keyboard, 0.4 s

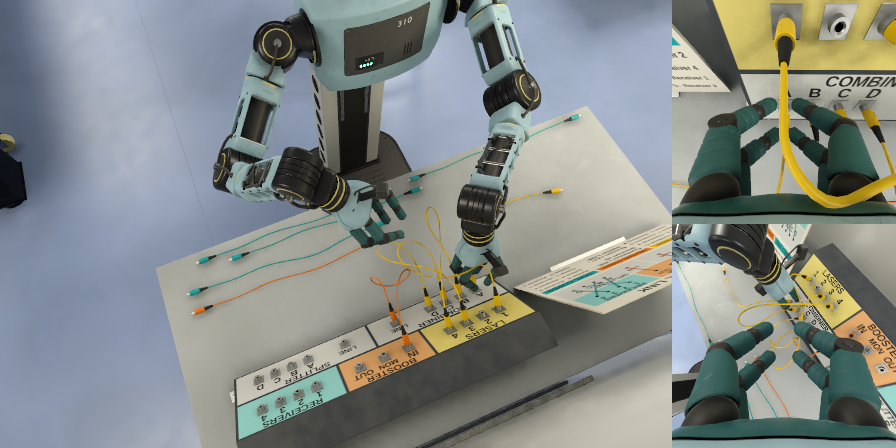R 77 777 326, 70 71 -10, -14 0 -99, 20, tips 19 -18 131, 19 18 131, -19 18 131, -19 -18 131. L 276 971 285, 16 92 -35, -93 2 -38, 14, tips 19 15 131, 19 -15 131, -19 -9 129, -19 11 129. Base. Camera 1075, -3 92 39, 100 3 0

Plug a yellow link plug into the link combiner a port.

R> w1 x1 L> d3 f8 s8 x1
